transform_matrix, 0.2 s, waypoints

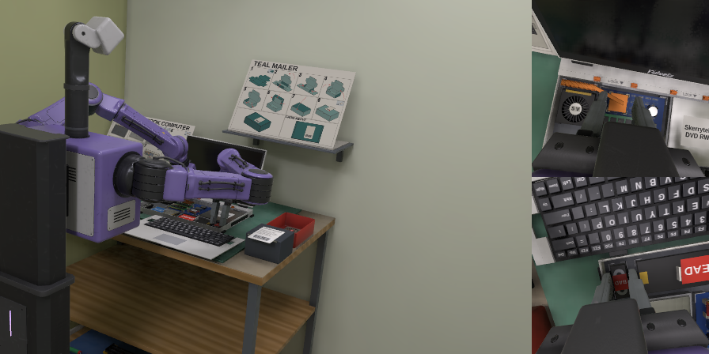R 486 -211 858, -26 0 -97, -1 100 0, 27. L 627 7 894, 51 -1 -86, 1 -100 1, 41. Base. Camera -1002 -1056 1486, 88 40 -26, 44 -89 10
right matrix: -0.967 -0.013 -0.255 0.486 -0.013 1.000 0.000 -0.211 0.255 0.003 -0.967 0.858; gripper: 0.027
left matrix: 0.863 0.005 0.505 0.627 0.010 -1.000 -0.007 0.007 0.505 0.011 -0.863 0.894; gripper: 0.041
base: 0.000 0.000 0.000

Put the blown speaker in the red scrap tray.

right matrix: -0.967 -0.013 -0.255 0.486 -0.013 1.000 0.001 -0.212 0.255 0.004 -0.967 0.854
left matrix: 0.863 0.006 0.506 0.627 0.010 -1.000 -0.006 0.007 0.506 0.011 -0.863 0.894
base: 0.000 0.000 0.001
